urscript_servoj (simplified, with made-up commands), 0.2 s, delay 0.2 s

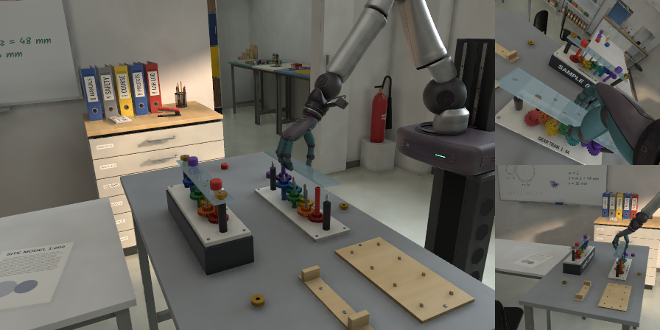R joints 48 26 30 120 50 6 -70, 499 -96 158, 1 9 -100, 100 -2 0, 45, tips 16 16 124, 21 76 125, 4 76 125, -13 76 122, -28 73 109. Torso joints 753. Base. Camera 1068 787 532, -39 -86 -34, -90 43 -4
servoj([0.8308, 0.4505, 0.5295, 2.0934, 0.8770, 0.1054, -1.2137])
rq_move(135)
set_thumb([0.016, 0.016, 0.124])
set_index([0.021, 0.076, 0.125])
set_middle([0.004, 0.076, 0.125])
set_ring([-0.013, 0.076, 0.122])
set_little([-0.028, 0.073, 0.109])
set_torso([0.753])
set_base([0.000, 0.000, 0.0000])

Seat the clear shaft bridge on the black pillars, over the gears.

servoj([0.9882, 0.5602, 0.6551, 2.0998, 0.8638, 0.0302, -1.3125])
rq_move(174)
set_thumb([0.016, 0.031, 0.122])
set_index([0.021, 0.069, 0.124])
set_middle([0.005, 0.072, 0.124])
set_ring([-0.013, 0.074, 0.121])
